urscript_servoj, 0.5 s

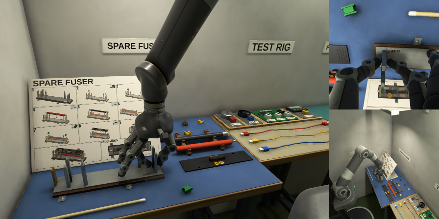R joints -21 42 10 106 -22 38 -64, 526 251 47, 0 0 -100, -3 100 0, 13, tips 0 -20 176, 30 101 173, 0 16 178, -30 100 173. Torso joints 791. Camera 30 351 440, 89 -23 -39, -24 -97 3
servoj([-0.3604, 0.7368, 0.1661, 1.8560, -0.3771, 0.6552, -1.1112])
rq_move(234)
set_thumb([0.000, -0.020, 0.176])
set_index([0.030, 0.101, 0.173])
set_middle([0.000, 0.016, 0.178])
set_ring([-0.030, 0.100, 0.173])
set_torso([0.791])

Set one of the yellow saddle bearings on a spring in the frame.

servoj([-0.3442, 0.5882, 0.1825, 1.8583, -0.3705, 0.8260, -1.2046])
rq_move(217)
set_thumb([0.000, -0.025, 0.176])
set_index([0.030, 0.121, 0.160])
set_middle([0.000, 0.023, 0.178])
set_ring([-0.030, 0.120, 0.161])
